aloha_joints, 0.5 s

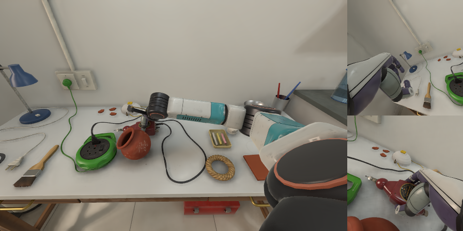R joints 44 62 -42 113 34 -71 90, 583 -311 789, 23 29 -93, 77 -63 -1, 67, tips 15 11 122, 20 94 122, 3 92 123, -13 94 121, -28 99 99. L joints 149 39 -120 127 -122 56 -86, 539 50 1083, 41 -12 -91, -89 16 -42, 9, tips 17 -28 104, 18 -68 105, 6 -36 87, -8 -31 78, -18 -32 70. Torso joints 279. Camera 140 -63 1201, 57 -59 -58, -72 -70 0
[2.606, 0.685, -2.098, 2.221, -2.133, 0.979, -1.497, 0.10, 0.017, -0.028, 0.104, 0.018, -0.068, 0.105, 0.006, -0.036, 0.087, -0.008, -0.031, 0.078, -0.018, -0.032, 0.070, 0.772, 1.083, -0.739, 1.965, 0.600, -1.238, 1.573, 0.72, 0.015, 0.011, 0.122, 0.020, 0.094, 0.122, 0.003, 0.092, 0.123, -0.013, 0.094, 0.121, -0.028, 0.099, 0.099, 0.279]

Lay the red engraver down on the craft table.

[2.606, 0.685, -2.098, 2.221, -2.133, 0.979, -1.497, 0.10, 0.018, -0.028, 0.104, 0.018, -0.069, 0.105, 0.006, -0.036, 0.087, -0.009, -0.031, 0.077, -0.018, -0.032, 0.070, 0.773, 1.081, -0.739, 1.964, 0.600, -1.239, 1.572, 0.83, 0.015, 0.004, 0.122, 0.020, 0.100, 0.120, 0.003, 0.099, 0.123, -0.013, 0.101, 0.121, -0.028, 0.099, 0.099, 0.279]
